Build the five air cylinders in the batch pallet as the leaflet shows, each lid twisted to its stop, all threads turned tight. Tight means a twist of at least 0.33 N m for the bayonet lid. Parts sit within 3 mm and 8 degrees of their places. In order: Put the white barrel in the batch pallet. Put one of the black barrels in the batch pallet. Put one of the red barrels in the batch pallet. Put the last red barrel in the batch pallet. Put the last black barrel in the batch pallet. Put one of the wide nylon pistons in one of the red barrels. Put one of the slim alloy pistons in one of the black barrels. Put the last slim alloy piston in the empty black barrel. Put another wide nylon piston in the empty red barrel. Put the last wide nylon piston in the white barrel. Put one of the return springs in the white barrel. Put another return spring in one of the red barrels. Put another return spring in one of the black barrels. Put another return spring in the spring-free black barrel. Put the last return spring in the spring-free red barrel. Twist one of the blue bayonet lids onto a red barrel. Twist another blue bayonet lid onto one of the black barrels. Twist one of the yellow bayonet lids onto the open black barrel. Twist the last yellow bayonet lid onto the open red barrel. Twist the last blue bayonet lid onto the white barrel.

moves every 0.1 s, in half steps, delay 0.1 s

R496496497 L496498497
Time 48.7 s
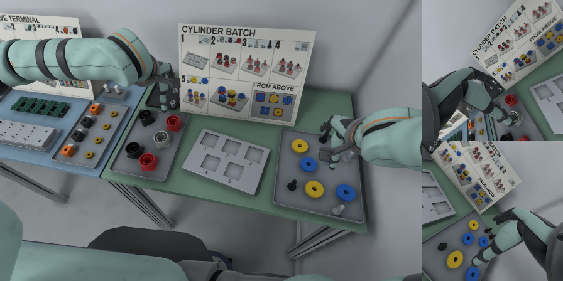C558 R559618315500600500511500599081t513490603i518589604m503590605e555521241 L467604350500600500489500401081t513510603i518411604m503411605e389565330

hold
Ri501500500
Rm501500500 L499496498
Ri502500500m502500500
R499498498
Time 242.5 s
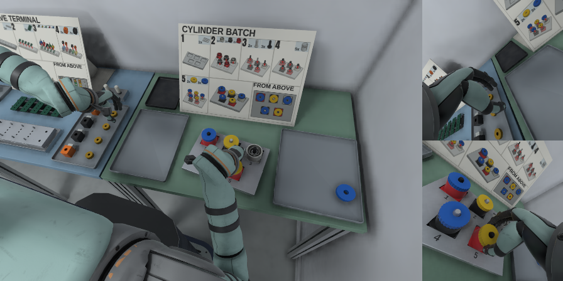C558 R505656324500600501560500580040t504514603i522565605m507568605e500656245 L415637364500600500494500400036t513485604i520436605m506436605e349558356

Rt517527493
Rt518527493
Rt513521496i497490498m499487497
Rt504507500i499497500m500496500
R503498495500506500500t499500500i500501500m501500500
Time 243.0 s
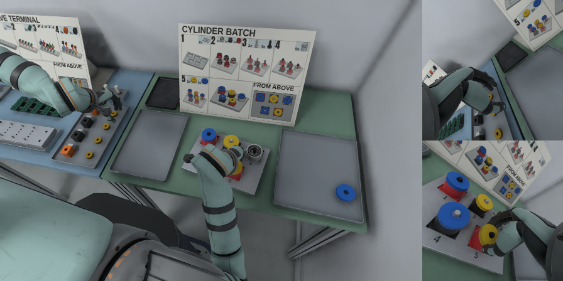C558 R505656324500600500561500579040t506514604i523565605m506568605e499656246 L415637364500600500494500400036t513485604i520436605m506436605e349558355

Rt499499500m500501500
Rt500498500i499501500m500501500
Rt500498500i499502500m500502500
R501494499t501493500i499505500m500505500
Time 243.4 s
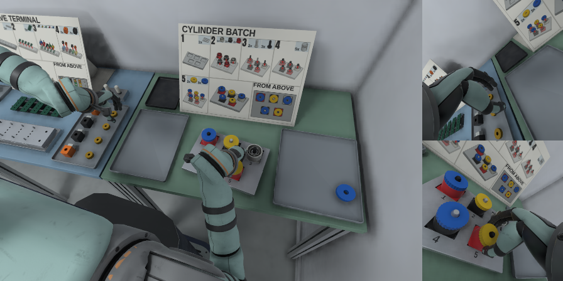C558 R506656323500600500563500578046t505512604i523568605m506571606e499656246 L415636364500600500494500400036t513485604i520436605m506436605e349558356

R500478497t504489500i499511499m499511499e500500518
R502462496t506486500i498514499m499514499e500498530
R514462495t506488501i498511500m499512500e501498526
R533472492500498500500m500505500e519494510
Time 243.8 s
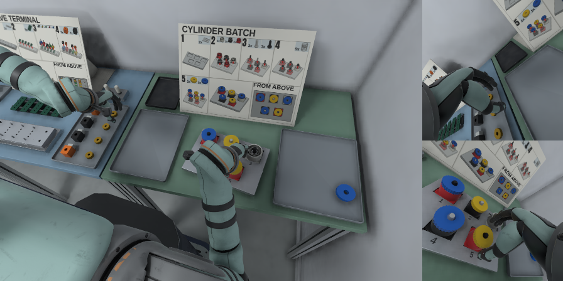C558 R506650323500600500563500577069t509500604i521580605m506583605e498656249 L415636364500600500494500400036t513485604i520436605m506436605e349559356

R562484482500496500500m500499500e548490487
R585490475500494500500t501500500e579482465
R595494472500492500500e588474451
R598494472500492500500
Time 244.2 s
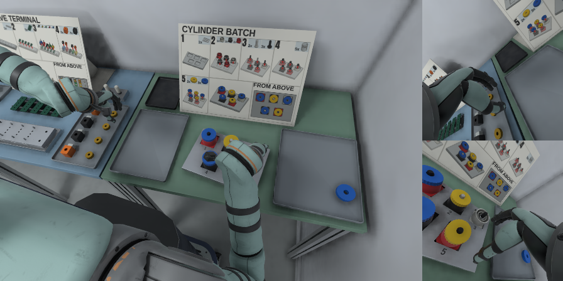C558 R524648319500600500560500580076t512495605i520584605m506584605e513652244 L415637364500600500494500400036t513485604i520436605m506436605e349559355

R599496473501490499500
R597498473501490499500
R597498473501490499500
R597500473499490499500e527476470
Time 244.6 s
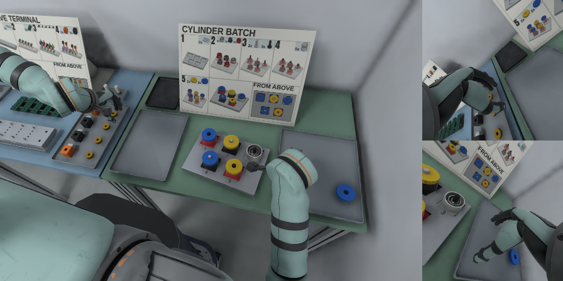C558 R543648314499600500554500584076t512495605i520584605m506584605e523647235 L415636364500600500494500400036t513485604i520436605m506436605e349559355

R597502473499490499500e521480479
R597504473501492499500e521482484
R594508473501492499500e520484490
R592510474500492497500e520486498
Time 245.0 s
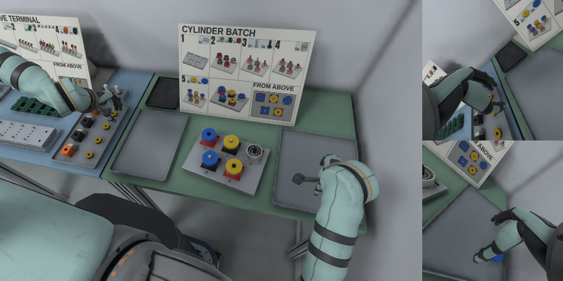C558 R568649308499600500546500589076t512495605i520584605m506584605e530640229 L415637364500600500494500400036t513485604i520436605m506436605e349559356

R579514478500494497500e515488505
R562518482499496499500e511494506
R538520488
R519522494
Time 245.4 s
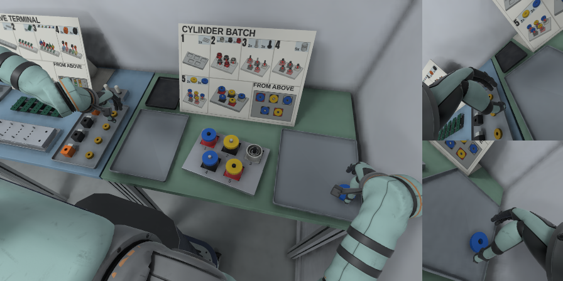C558 R583654304499600500543500590076t512495605i520584605m506584605e533639230 L415636364500600500494500400036t513485604i520436605m506436605e349559356

R507518496501500499500
R499512499
R496506498
hold
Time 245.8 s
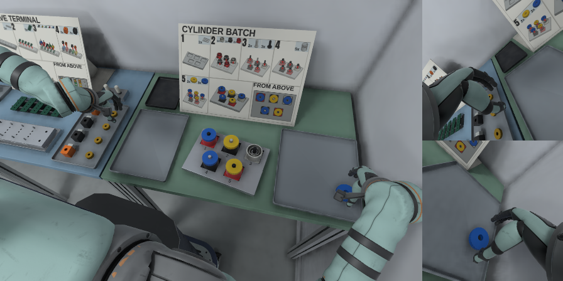C558 R584657304500600501543500590076t512495605i520584605m506584605e532640230 L415636364500600500494500400036t513485604i520436605m506436605e349559355

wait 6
R497496500
hold
hold
R497506500t501502500i500497500m500497500
R496518498t501508500i500491500m500492500
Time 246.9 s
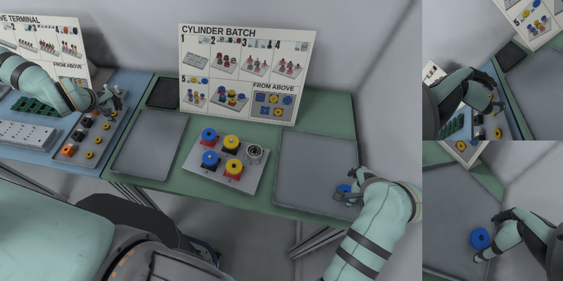C558 R584657304500600500543500590076t512495605i520584605m506584605e531640230 L415636364500600500494500400036t513485604i520436605m506436605e349559355

R497524497t500511500i500488500m500488500
R499524499t500510500i500488500m500488500
R497516500t500510500i500488500m500488500
R497508500t500510500i500489500m500488500
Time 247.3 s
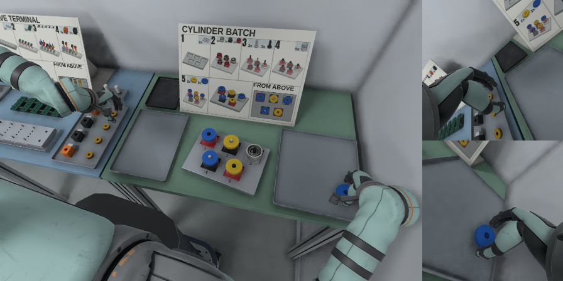C558 R584663304500600500543500590052t513506605i520570605m506571605e529642230 L415636364500600500494500400036t513485604i520436605m506436605e349559355

R499502499t500510500i500495500m500495500
R499500499t500499500i500499500m500500499
Rt501514498i499493499m500494498
Rt502529493i498485497m499486496
R497494500t504539487i498480495m499481494
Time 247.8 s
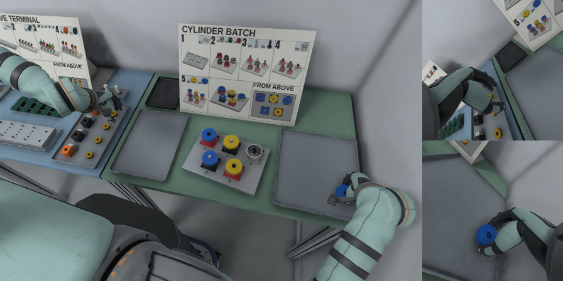C558 R583664304500600500543500590043t513510605i520565605m506565605e529642230 L415636364500600500494500400036t513485604i520436605m506436605e349559356

R493472501500498500500i498480495
R486448505500494500500t504539486i497476494m500479493e515488505
R463436519499490499500t503539486
R439434533500486500500t503538487i497477494
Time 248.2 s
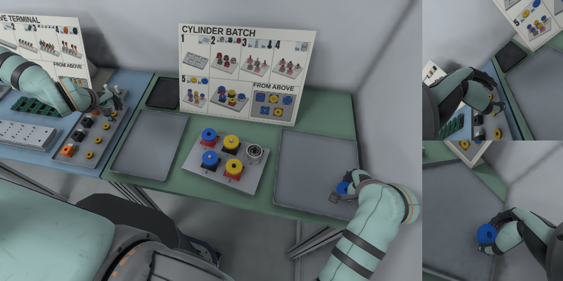C558 R581657305500600500540500592040t513512605i520564605m505564605e531640231 L415636364500600500494500400036t513485604i520436605m506436605e349558355

R421444541500484500500t503535489i498480495m500482495
R412460546500482500500t502531492i498483496m500485496e510496520
R408472550501480501500t502527494i498485497m500487497e504502529
R405480550500480503500t501523495i498487497m500488497e502502533
